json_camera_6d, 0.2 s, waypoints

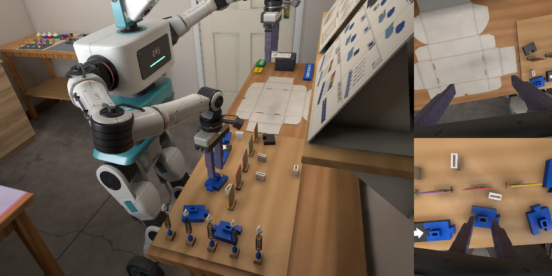R 28 104 967, 8 82 56, -53 51 -67, 38. L 265 -349 1214, 8 82 56, -37 55 -75, 128. Base. Camera 700, -8 -82 -56
{"right": {"position": [0.028, 0.104, 0.967], "rotation": [0.843, 0.246, -0.479, -0.532, 0.511, -0.675], "gripper": 0.038}, "left": {"position": [0.265, -0.349, 1.214], "rotation": [0.927, 0.144, -0.345, -0.365, 0.548, -0.753], "gripper": 0.128}, "base": [0.000, 0.000, 0.000]}

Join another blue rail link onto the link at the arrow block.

{"right": {"position": [0.029, 0.109, 0.970], "rotation": [0.843, 0.245, -0.479, -0.532, 0.510, -0.675], "gripper": 0.038}, "left": {"position": [0.265, -0.349, 1.214], "rotation": [0.927, 0.145, -0.345, -0.365, 0.548, -0.752], "gripper": 0.128}, "base": [0.000, 0.000, 0.000]}
